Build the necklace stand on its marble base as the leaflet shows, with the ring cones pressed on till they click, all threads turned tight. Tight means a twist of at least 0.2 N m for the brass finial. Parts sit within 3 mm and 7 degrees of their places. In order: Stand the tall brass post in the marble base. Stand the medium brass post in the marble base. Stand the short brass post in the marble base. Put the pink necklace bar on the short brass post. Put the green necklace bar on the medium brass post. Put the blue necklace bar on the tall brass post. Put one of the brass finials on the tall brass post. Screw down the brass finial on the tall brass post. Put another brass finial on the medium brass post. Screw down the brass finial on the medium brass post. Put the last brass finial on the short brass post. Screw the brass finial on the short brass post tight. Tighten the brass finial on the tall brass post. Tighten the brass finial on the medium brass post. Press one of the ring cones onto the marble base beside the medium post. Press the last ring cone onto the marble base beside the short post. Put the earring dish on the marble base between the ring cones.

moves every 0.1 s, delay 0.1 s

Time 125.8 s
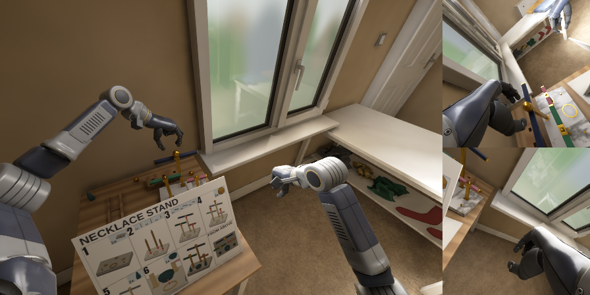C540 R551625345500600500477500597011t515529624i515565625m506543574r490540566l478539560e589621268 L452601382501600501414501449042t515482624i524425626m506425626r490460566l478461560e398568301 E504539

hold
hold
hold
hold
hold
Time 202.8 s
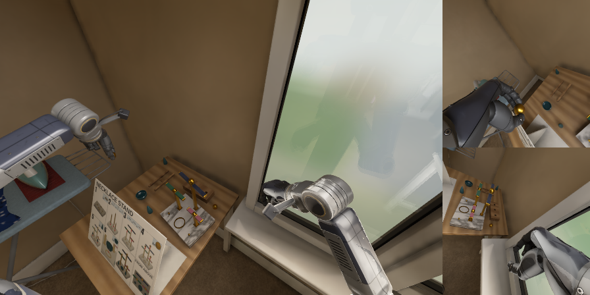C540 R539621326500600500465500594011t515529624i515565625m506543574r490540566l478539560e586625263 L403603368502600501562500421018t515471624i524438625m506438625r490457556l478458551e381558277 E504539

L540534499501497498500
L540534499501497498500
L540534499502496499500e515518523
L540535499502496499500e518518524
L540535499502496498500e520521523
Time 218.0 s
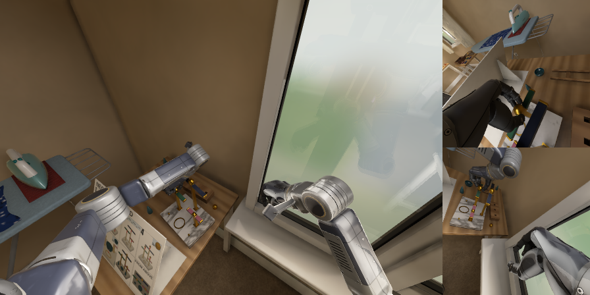C540 R538622326500600500465500594011t515529624i515565625m506543574r490540566l478539560e586626263 L450651368497599512598501521021t515473625i524438626m506435625r490460566l479461560e427597310 E504539

L500500499500503500500t501487497l501500497
L499499499500519500500t501489497r500500497
L499499499500537499500t501489497i499505499m500505498r500500497l501499497e468498488
L499499499500546499500r500500497
L499499499500548500500i499506498r500500497l500500498e458493479
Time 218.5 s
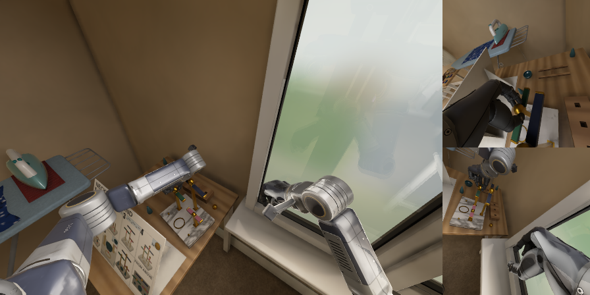C540 R538622326500600500465500594011t515529624i515565625m506543574r490540566l478539560e585626263 L450651368502599512599500484019t516470624i524437625m506436625r490460561l479460556e420596307 E504539

L500499499500549500500r500500497l500500498
L500499500500549500500t500488497i499506498m500506498l500500498e459487474
L500499500501548500500t500486496i498507498r500499498l500499498e462483474
L500499499501548500500t500484495i498508498m499507497l500499498
L501499499500548499500r499499499e472478478
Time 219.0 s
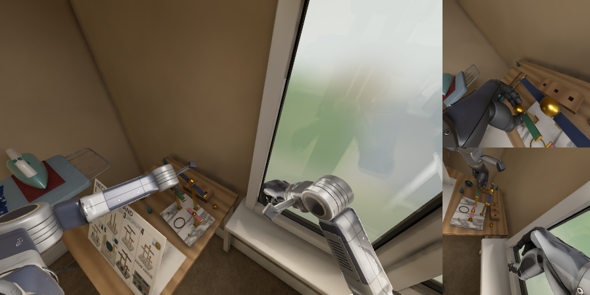C540 R538621326500600500465500594011t515529624i515565625m506543574r490540566l478539560e586626263 L450651368510599506547500412018t516470624i524437625m507436625r491459558l479460552e398590294 E504539

L501499500500546499500t500487496i499507498m500506498
L500498501501531499500t500495499i500503499m501502499r500500499
Lt500501500i500499500m501499500r501500500l500500501
L501498500500502500500t500502500i500498500m500498500
L501499500500499500500t500503500i500497500m500497500r500500501
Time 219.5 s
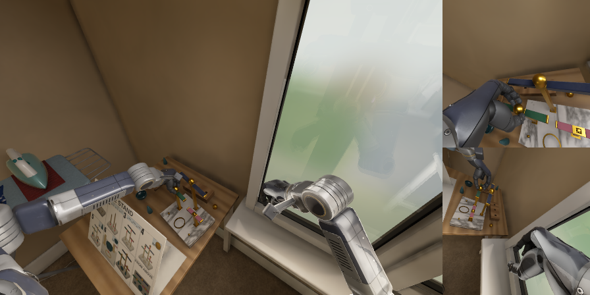C540 R539621326500600500465500594011t515529624i515565625m506543574r490540566l478539560e586625263 L451651368512599499494500400021t516472624i524436626m507435625r491459557l478459552e389581287 E504539

L500500498500485500500t500503500i500497500m500497500e507520499
L499500497500466500500t500502500
L500499498500454500500i500498500r500501504l500500502
L501499499500450500500l500500503e532525524
L501499499500450501500t499501500i500499500l500500503
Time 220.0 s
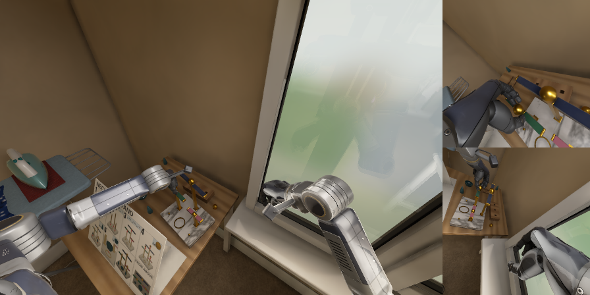C540 R539621326500600500465500594011t515529624i515565625m506543574r490540566l478539560e586626263 L450651368512599505544499410028t516475624i524432626m507432625r491460560l478459554e394592289 E504539

L501499498500450501500r500500502l501502504e541513531
L502500498500450501500r499500502e543504532
L501499498500451501500l500501503
L501499498500451501500r500500502l500500502e546502526
L502500498499452500500t500499500i500503500m500501500r500500503
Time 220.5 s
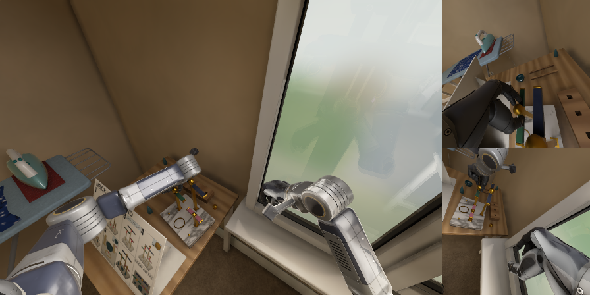C540 R538622326500600500465500594011t515529624i515565625m506543574r490540566l478539560e586626263 L450651368504599512596500472029t515475624i524432626m507432625r490460563l479461558e415598303 E504539

L502499499499466500500t500495500i500506500m500505500
L501499498500486501500i500506500
Lt500496500i500506500m500505500
Lt500499500i500502500m500501500
Lt501492498i499504498m500503498r500499499l500500499
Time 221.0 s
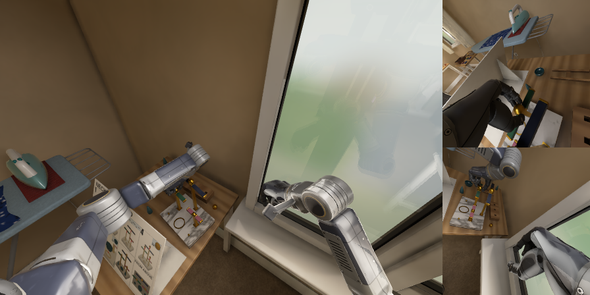C540 R538622326500600500465500594011t515529624i515565625m506543574r490540566l478539560e586626263 L450651368497599512598501520021t515472625i524437626m507436626r490460566l479461560e428598309 E504539

L500500500t501485496i499507497m499506497r500500497l501500497
Lt501483495i498508497m499507497
L500499499r500500497l501500497
L500499499500514499500t502484495i499509497m500508497r500500497
L499499499500534499500r500500497l500500498e470499489
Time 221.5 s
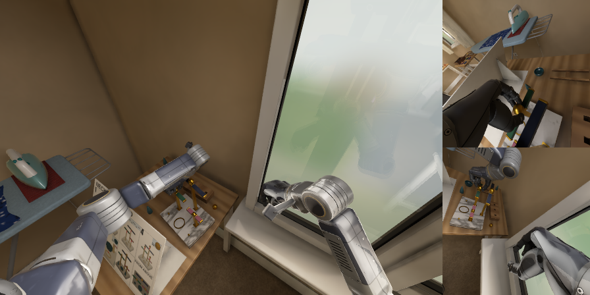C540 R538622326500600500465500594011t515529624i515565625m506543574r490540566l478539560e585626263 L450651368497599512598501520018t515470624i523438625m506436625r490460563l479461557e428598309 E504539

L499499498500546500500t501484495r500500497l500500498
L499499498500549500500e457494479
L499499499500548500500r500499497l500499498
L499499499501548500500e459488474
L500499499501549500500
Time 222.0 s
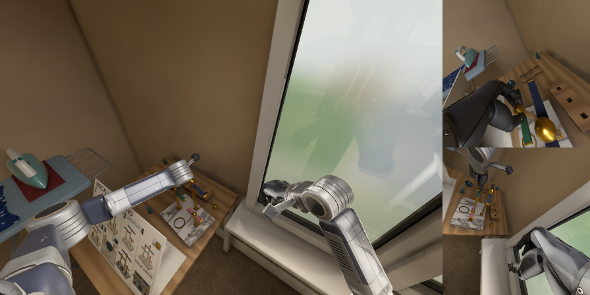C540 R538621326500600500465500594011t515529624i515565625m506543574r490540566l478539560e586626263 L451651368507599509578500437018t516470624i525438625m506437625r490460558l479460553e408596299 E504539

L500499499500549499500t500484495r500499499l500499498e465482473
L500499500500548499500
L500499500500547500500t500485496i498508498m500507498e477473485
L500498500501534500500t500493498i499504499m500503499l500500501
L500498501501515499500t500501500i501500500m500500499r500501500
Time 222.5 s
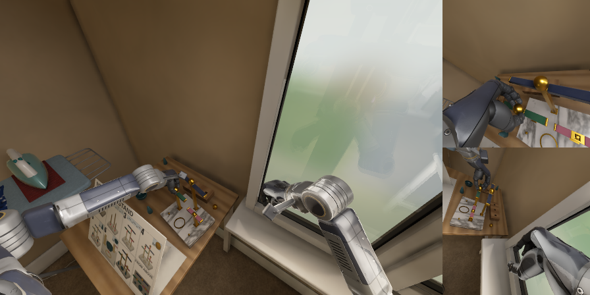C540 R539622326500600500465500594011t515529624i515565625m506543574r490540566l478539560e586626263 L451652368511599500501500400018t516470624i524438625m506436625r490459557l478459551e390586287 E504539

Lt500502500i500499500m500499500
Lt500502500i500497500m500497500
L501499498500487500500t500503500i500496500m500497500
L500500498499467500500t500502500
L500499499500455500500t500501500i500499500
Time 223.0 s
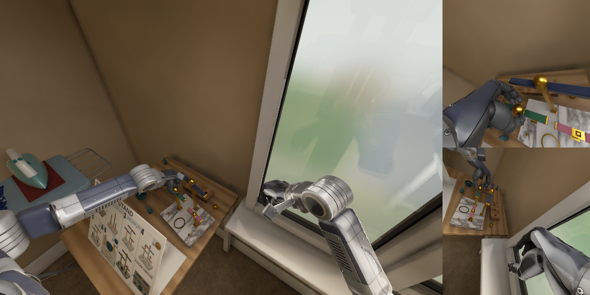C540 R538622326500600500465500594011t515529624i515565625m506543574r490540566l478539560e586626263 L451651368512599501508500400025t516474624i525434625m506433625r491460557l478459552e389585286 E504539

L500499499500451501500i499498500m500499500r500500502l501502503
L501499499500450501500r500499505l500501503e537519529
L501500499500450501500t499501500r500500505
L501499498500450501500l500500502e544511530
L502499498500450501500m500499501r499500502
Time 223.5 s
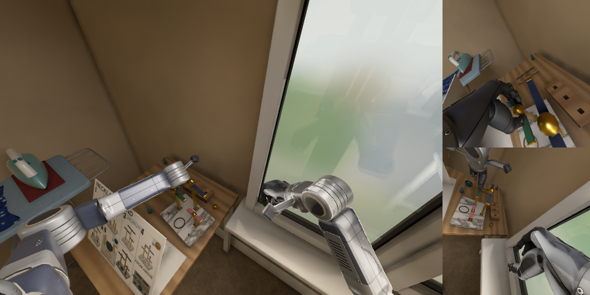C540 R538621326500600500465500594011t515529624i515565625m506543574r490540566l478539560e586626263 L450651368507599510583500445028t515475624i524432625m506432625r491459562l478460555e406598297 E504539

L502499498500450501500r499500502l501500502e546503526
L501500498500451500500i500501500m500500501r500500503l501501504
L501499499500464500500t500496500i500505500m500505500
L501500498i500505500m500506500l500500502
L500499498500497500500t500496500i500506500m500506499
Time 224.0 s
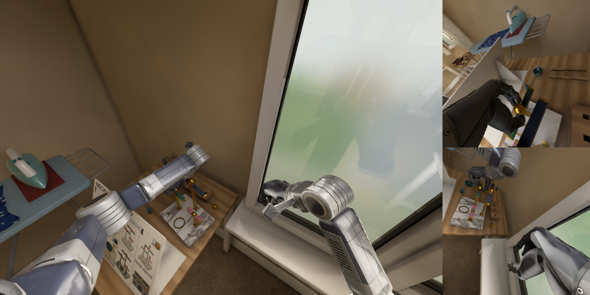C540 R538621326500600500465500594011t515529624i515565625m506543574r490540566l478539560e585625263 L450651368498599512598500520024t515473624i524435626m506433626r490460566l479461560e427600308 E504539

L499499498t500496500m500500499
Lt500497499i499502499m500503499
Lt501490497i498504498m500506498r500500498l500500498
Lt501487496i498507497m500508497r500500497l501500497
L500499499500513500500t501489497i499506498m500506498
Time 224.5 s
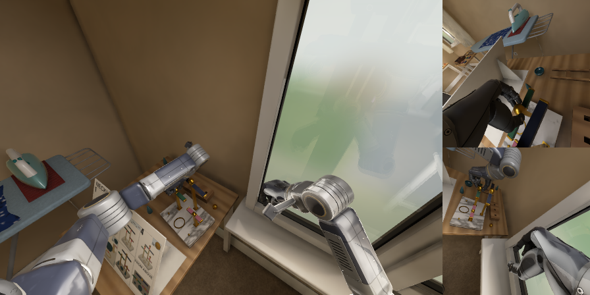C540 R538621326500600500465500594011t515529624i515565625m506543574r490540566l478539560e586625263 L450651368498599512598500520020t515471624i524437625m506436625r490459564l478461559e428600308 E504539

L499499500500533500500r500500497l501499497e473499489
L499499500501545500500t500489497r500500497
L499499499501548500500r500500497l500500498e458495479
L500499499500548500500t499488497r500500497l500500498
L500499499500548500500t499487496i499507498m500506498l500500498e459490474
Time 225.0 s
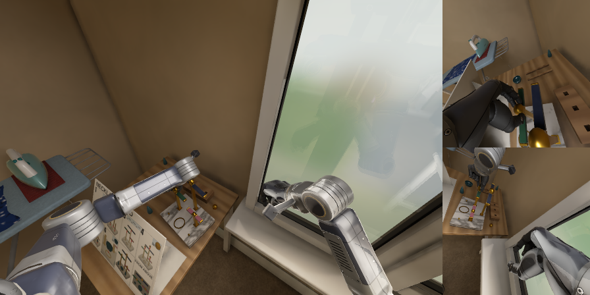C540 R538621326500600500465500594011t515529624i515565625m506543574r490540566l478539560e586626263 L451651368505599511589500454019t516471624i524437625m506437625r490460560l479460555e414599301 E504539

L500499499500549500500t499486496r500499497l500499498
L500499499500549500500t500484496i499508498m500507498l500499498e464483473
L500499499500548499500
L501499499500547499500r499499499l500499499e475474484
L500499500501536499500t500493498i499504499m500504499r500499500
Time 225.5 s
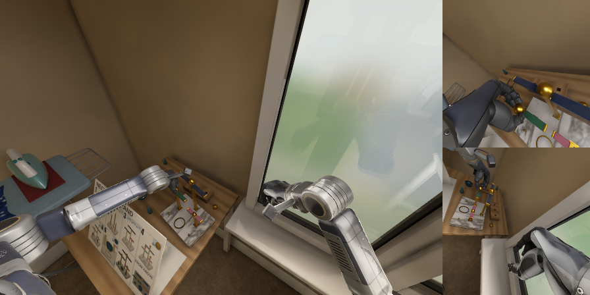C540 R538622326500600500465500594011t515529624i515565625m506543574r490540566l478539560e586626263 L451652368511599502518500402019t516470624i524437625m507436625r490459557l478459552e394592288 E504539

L500499500501517499500t500501500i500501500m500501500r500500501l500500501
L501499500500505499500t500502500i500499500m500499500l500501501
Lt500503500i500497500m500497500r500501500
L501499499500490500500t500503500i500496500m500496500
L500500498500470500500e512518507
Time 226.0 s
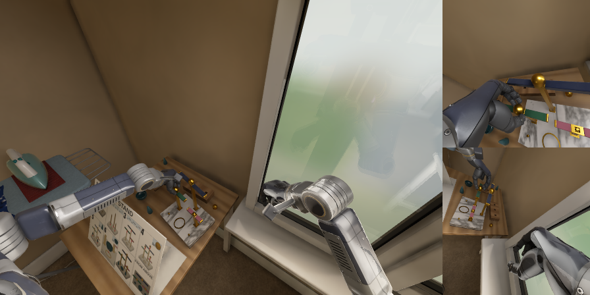C540 R538622326500600500465500594011t515529624i515565625m506543574r490540566l478539560e586626263 L451651368512599499495500400024t516473624i524435626m507434626r490459557l478459552e389586285 E504539

L500500498500456500500t500501500i500498500r500500502l501500501
L500499499500452501500t499500500r500502503l500500503e529523522
L500499499500451501500t499500500r500501505l500501503
L500499499500450501500e540514530
L501499499500450501500l500500502
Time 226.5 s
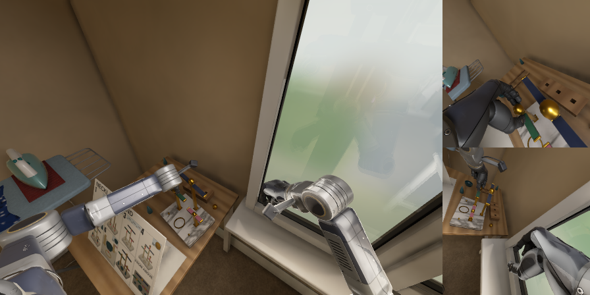C540 R538621326500600500465500594011t515529624i515565625m506543574r490540566l478539560e586626263 L450651368509599508569500428028t515475624i524432626m507431626r491461561l478460555e401596293 E504539

L501499499500450501500r500500502e545507529
L501500498499451500500r500500502l501500502
L501499498500451500500r500500503l501501503
L502500498500461501500t500495500i499506500m500506500e537497517
L501500498500480501500
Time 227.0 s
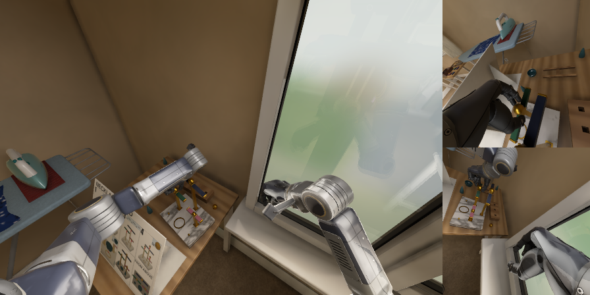C540 R538621326500600500465500594011t515529624i515565625m506543574r490540566l478539560e586626263 L450651368499599512599500510028t515475624i524432626m507432626r491460565l479461559e424601306 E504539

Lt500495500i500507499m500506499
Lt500499500i500502499m500502499
L500499499t500493498i499504499m500504498r500499499l500500499
Lt501486496i499507498m499506497r500500497l500500497
Lt501482494i499509497m499508496l501500497
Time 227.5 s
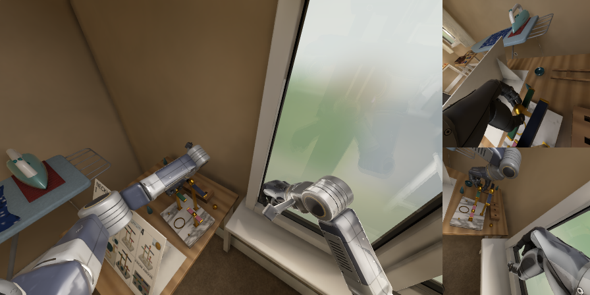C540 R538622326500600500465500594011t515529624i515565625m506543574r490540566l478539560e586626263 L451652368497599512598500521020t515471624i524437626m507437626r491460565l479461559e429600308 E504539

L500499499500510500500r500500497
L499499499500528500500i498510497m500509497r500500497l501499498
L498498499500543500500t501484495l500500498e462500483
L498498498500548500500r499500497l500500498
L499499499500549499500l500500498e456493476
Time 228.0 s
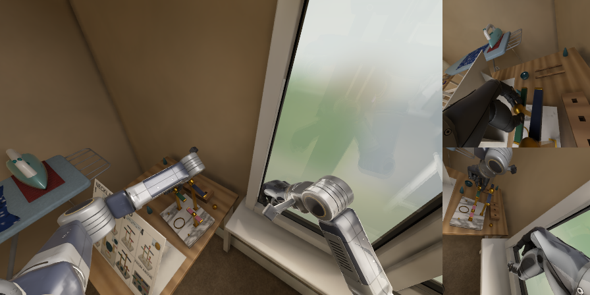C540 R538621326500600500465500594011t515529624i515565625m506543574r490540566l478539560e585626263 L450651368503599512597501474018t515470624i524437625m506437625r491460561l479461555e419600304 E504539

L500499500500549499500r500499497l500499498
L500499500500548500500e460487473
L500499500500548500500
L500498500500548500500r499499499l500499499e468480476
L500499500500548499500
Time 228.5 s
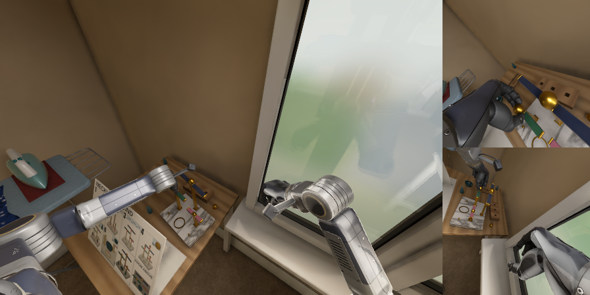C540 R538621326500600500465500594011t515529624i515565625m506543574r490540566l478539560e586626263 L450651368510599504539500408018t516470624i524438625m506437625r490459557l479460552e397595290 E504539

L500499500501540499500t500490497i499506498m500505498r500499499e482474491
L500498501501521499500t500498500i500501500m500501500r501500500l500501501
Lt500501500i500499500m500499500r501501501
L501498500500501499500t500502500i500497500m500497500
L501499499500493500500t500503500i500496500m500496500
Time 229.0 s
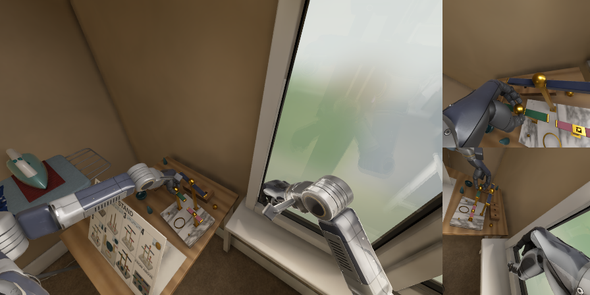C540 R539622326500600500465500594011t515529624i515565625m506543574r490540566l478539560e586626263 L450652368512599499494500400021t516472624i524436626m506436626r491459557l478460553e389585285 E504539

L501499498500476500500t500503500
L502500497500461500500t500501500i500497500m500497500r500500501e519525511
L501499498500453500500t500501500r499501502l501501502
L501499499500451500500r499499504l501502503e534520526
L501500499500450501500r499500504l500501505
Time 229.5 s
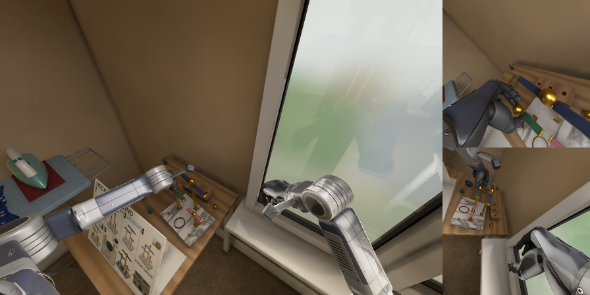C540 R538621326500600500465500594011t515529624i515565625m506543574r490540566l478539560e586626263 L451651368511599506550499414028t515475624i524432626m506431626r490460559l479461554e396594289 E504539

L501499499500450501500i499500500r500501503l500500504e543511531
L501499498500450501500r500501503
L501499498500451501500l501500502e546505527
L502500498499451501500
L501500498499456500500t500495500i500506500m500505500r500499502
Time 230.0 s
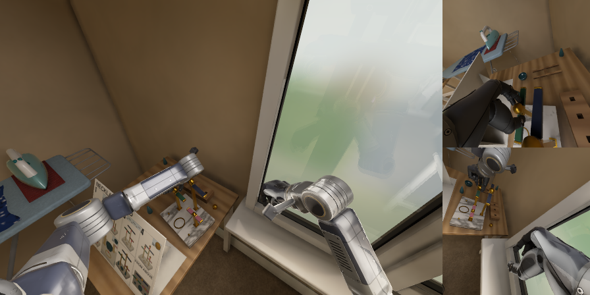C540 R538622326500600500465500594011t515529624i515565625m506543574r490540566l478539560e586626263 L451651368502599513599500488029t515475624i523431626m506431626r490461564l479461559e418600303 E504539

L501500498500474500500
Li500506500m500506500
Lt500496500i500500499m500501499
Lt500496499i500503499m500502499
Lt501489497i499506498m500505498r500500497l500499498
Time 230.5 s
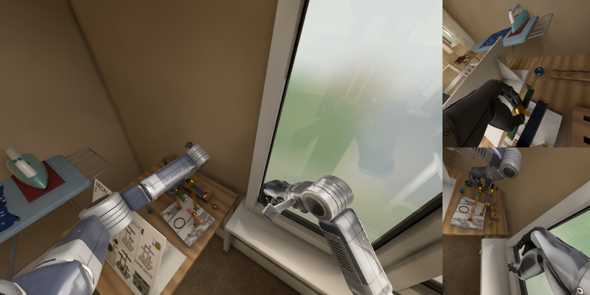C540 R538621326500600500465500594011t515529624i515565625m506543574r490540566l478539560e586626263 L451651368497599512598500520021t515471625i524435626m506435626r490460566l479461560e429601308 E504539

Lt501484495i499510498m500509497l501500497
L500499499500504500500i498510497r500500497l501500497e496497501
L500499499500522500500t501484495i498510497m500509496r500500497l501500497e481498494
L499499500500540500500r500500497
L499499499500548500500r500500497l500500498e459499480
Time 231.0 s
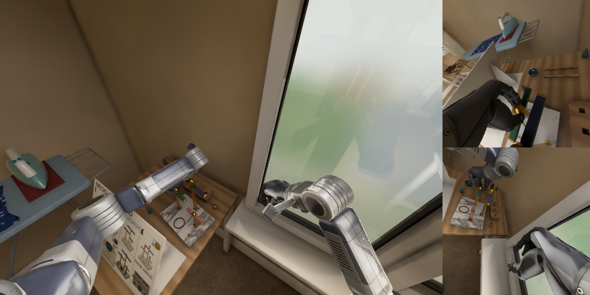C540 R538621326500600500465500594011t515529624i515565625m506543574r490540566l478539560e585626263 L451651368500599512600500498018t516470624i524437625m506436625r490460562l479461556e425600307 E504539

L499498498500549500500m500508497r500500497l500500498
L499498498500548500500e457492474
L500499499500548500500r500499498l500499498
L500499500500549500500e462485472
L500498499500548499500
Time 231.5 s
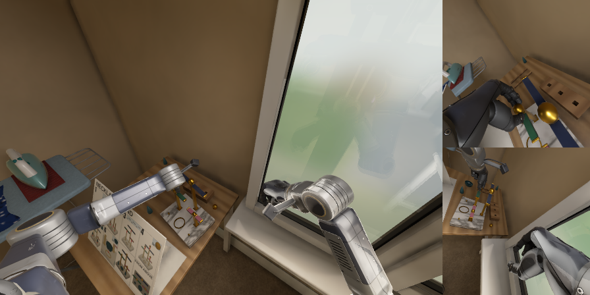C540 R538621326500600500465500594011t515529624i515565625m506543574r490540566l478539560e586626263 L451652368509599507559500420018t516470624i523437625m507436625r491460558l479460553e403598294 E504539

L500498499500547499500r499499499l500499499e471476480
L500499500501544499500t500488496i499507498m499506498
L500498501501527499500t500496499i500502499m500502499r501500500
Lt500501500i500499500m500499500r501501501l500501501
L501498500500502500500t500502500i500498500m501498500
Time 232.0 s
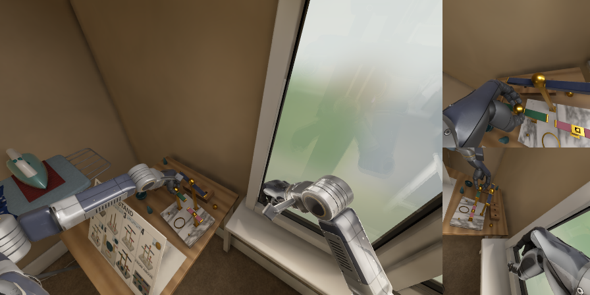C540 R539621326500600500465500594011t515529624i515565625m506543574r490540566l478539560e586626263 L451652368512599499495500400019t516471624i524436625m506436625r491459557l478459552e390587285 E504539

L501498499500498500500t500503500i500497500m500497500
L500499498500481500500t500503500i500497500m500497500e507510504
L500500498500462500500
L500500499500453500500e526525518
L501499499500451500500i500498500r499500503l500500502
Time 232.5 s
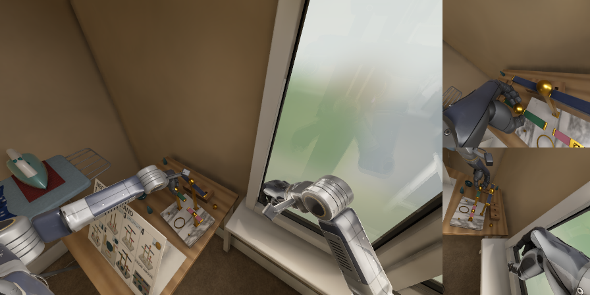C540 R539621326500600500465500594011t515529624i515565625m506543574r490540566l478539560e586626263 L451651368512599503530499405027t516474624i524433626m506432625r491460558l478460552e393591286 E504539

L501499499500450501500i500499500r499500504l500500503e538516530
L501500499500450501500t499501500r500501503
L501500499500450501500r500500502e545509530
L501500498500450501500r500500502l500500502
L501499498500451501500r500500502
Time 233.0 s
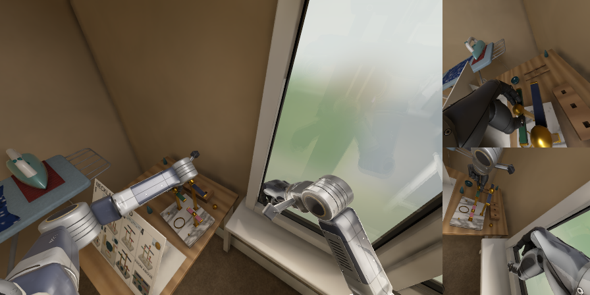C540 R538621326500600500465500594011t515529624i515565625m506543574r490540566l478539560e586625263 L450651368505599512594500466029t515475624i524431626m506432625r490460562l478460555e412600300 E504539

L502500497499454501500t500497500i500504500m500504500r500500504l501501504e543497521
L501500498499470500500t500495500i500506500m500505500
L500499499500489500500i500506500m500505500
Lt500496500i500506500m500500499
Lt500498499i500502499m500502499
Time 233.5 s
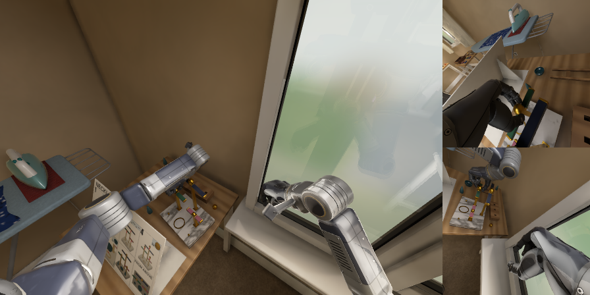C540 R538622326500600500465500594011t515529624i515565625m506543574r490540566l478539560e585626263 L450652368497599512598500521021t515472624i524436626m506435626r490460566l479461560e428600308 E504539

Lt501491497i499504498m500505498r500499498l500500498
Lt501488497i498506498m500507498r500500497
L501499499500502500500r500500497l501500497
L500499499500518500500r500500497
L499499500500537500500r500500497l501499497
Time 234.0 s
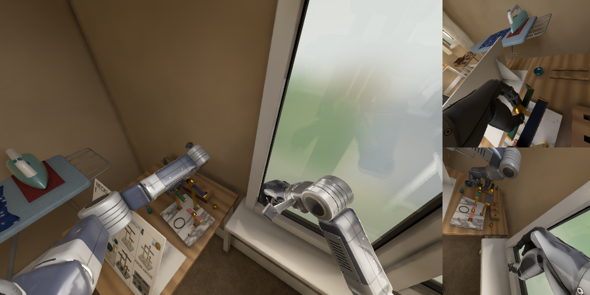C540 R538621326500600500465500594011t515529624i515565625m506543574r490540566l478539560e585626263 L451652368498599512599500516019t516470624i523437626m507436625r490460563l479461557e428600308 E504539

L498499499501547500500t500489497i499507498r500500497e459500480
L499499498501549500500
L499499499500548500500t499488496r500500497l500500498e457492475
L500499500500548500500t499487496l500500498
L500499499500549500500t499486496i499508498m499506498r500499497l500500498e461485473
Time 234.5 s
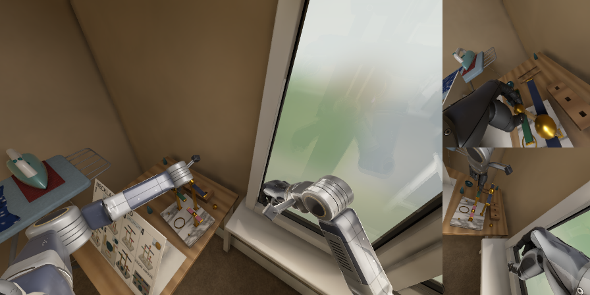C540 R538621326500600500465500594011t515529624i515565625m506543574r490540566l478539560e586626263 L451652368508599509576500435019t516470624i523437626m507437625r491460559l479460553e408600297 E504539

L500499499500549499500t500485495i499509497m499507497l500499498
L500499499500547499500r499499499e470478478
L500499500500545499500t500487496i499507498m500506498
L500498501501531500500t500495499i500503500m500502500
L500498501501513499500t500501500i500499500m500499500r501500500l500501501
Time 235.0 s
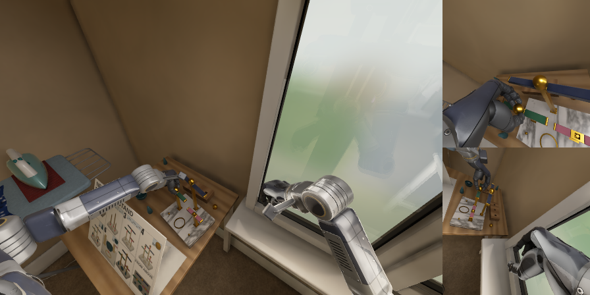C540 R539621326500600500465500594011t515529624i515565625m506543574r490540566l478539560e586626263 L451652368512599500500500400018t516470624i524437626m506437625r490459557l479459551e391589285 E504539

Lt500502500i500498500m500498500
L501498499500499500500t500503500i499497500m500497500
L500499499500484500500t500503500i500496500m500497500
L500500498500465500500t500502500e515520509
L501500498500454500500i500497500r499500503l500500502
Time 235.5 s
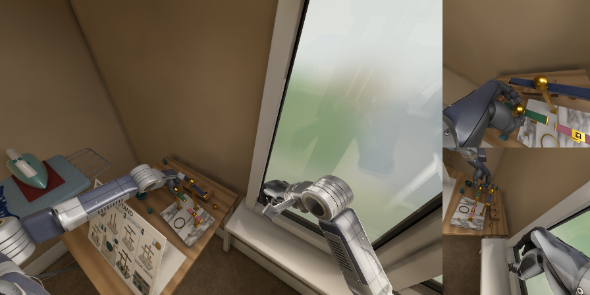C540 R538621326500600500465500594011t515529624i515565625m506543574r490540566l478539560e586626263 L451652368512599501510500400026t516474624i524433626m506433625r491459557l478460552e390589285 E504539

L501498499500451500500m500499500r499501504l501501505e532521525
L501499499500450501500t499501500
L501500499500450501500r500500505l500500502e542513531
L501500498500450501500r500500504l500500502
L501499498500450501500i500501499r500499503e546505528
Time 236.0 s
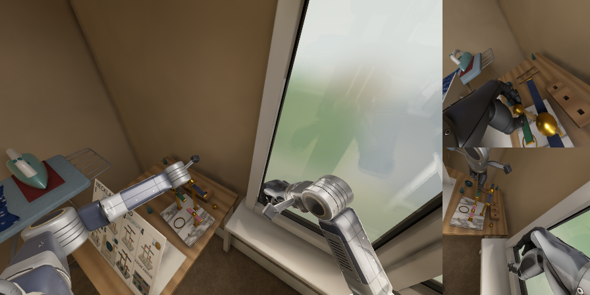C540 R538621326500600500465500594011t515529624i515565625m506543574r490540566l478539560e586626263 L451651368507599511584500446029t515475624i523431626m506432625r490460563l479461557e407599296 E504539

L501500498499451500500r500500502l500500502
L501499499499452500500t500499500i500503499m501501500l500500502
L501500498499466501500t500496500i500504500m501505500
L501500498500486501500
Lt500496500i500503500m499500500
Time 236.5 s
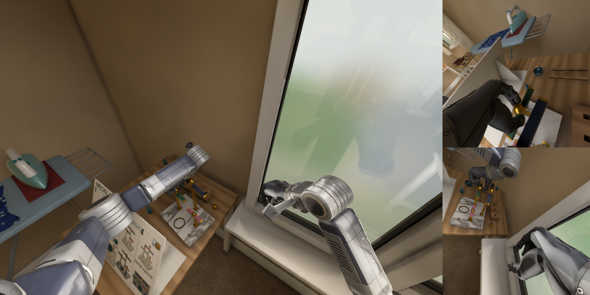C540 R538622326500600500465500594011t515529624i515565625m506543574r490540566l478539560e585626263 L450652368497599512598500520024t515473624i523434625m507434625r490460566l478461560e429601307 E504539

L500499498t500497500i500504500m500498500
Lt500501500i500499500m500501499
Lt500495499i500502499m500505499r500500499l501500499
Lt501489497i499505498m500508498r500500497l501500497
L500499500500514500500e487497497
L499499500500534500500i499505499r500500497l501500497
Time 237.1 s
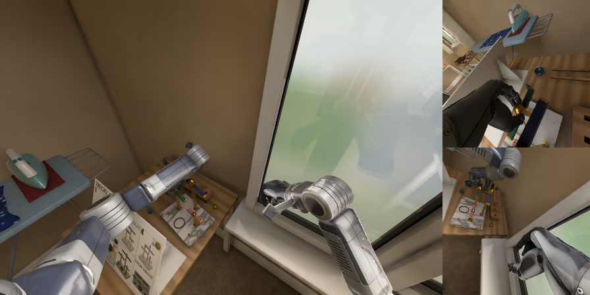C540 R538622326500600500465500594011t515529624i515565625m506543574r490540566l478539560e586626263 L451652368497599512598500520020t515471624i524436625m506435625r490460565l479461558e429601308 E504539

L499499499500546500500r500500497l501500497
L499499498500549499500t499490497r500500497e457498477
L499499499500549499500r500500497l500500498
L499499499501548500500t499489497r500500497l500500498e458490473
L500499499501548500500t499487497i499506499m499507498l500499498
